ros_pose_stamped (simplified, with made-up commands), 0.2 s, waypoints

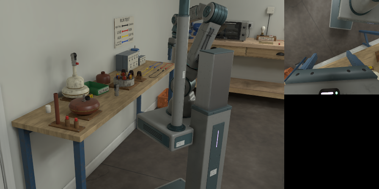R 318 -159 303, 6 1 -100, -20 98 -1, 98. Base. Camera -1016 1000 667, 78 -53 -33, -56 -83 2
pose: {position: {x: 0.3184, y: -0.1595, z: 0.3028}, orientation: {x: -0.099, y: 0.995, z: 0.000, w: 0.029}}
gripper: {position: 0.0983}
base: {forward: 0.0000, left: 0.0000, turn_left: 0.000}

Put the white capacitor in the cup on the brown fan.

pose: {position: {x: 0.3579, y: -0.0655, z: 0.2828}, orientation: {x: -0.159, y: 0.986, z: 0.007, w: 0.051}}
gripper: {position: 0.0982}
